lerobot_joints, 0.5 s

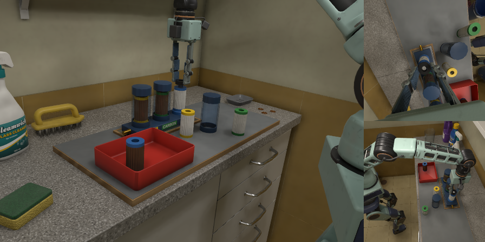R joints 52 48 26 62 -20 74 -93, 517 -389 1048, -1 0 -100, -91 41 1, 37. Torso joints 402. Base. Camera 244 553 1268, 25 -90 -36, -95 -29 7
{"j1.pos": 51.8, "j2.pos": 47.9, "j3.pos": 26.1, "j4.pos": 62.5, "j5.pos": -20.3, "j6.pos": 74.1, "j7.pos": -93.2, "grip.pos": 27, "t1.pos": 402.1, "forward.pos": 0.0, "left.pos": 0.0, "turn_left.pos": 0.0}

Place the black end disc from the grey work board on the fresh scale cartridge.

{"j1.pos": 51.8, "j2.pos": 48.4, "j3.pos": 25.9, "j4.pos": 63.3, "j5.pos": -20.5, "j6.pos": 72.8, "j7.pos": -93.0, "grip.pos": 23, "t1.pos": 402.1, "forward.pos": 0.0, "left.pos": 0.0, "turn_left.pos": 0.0}
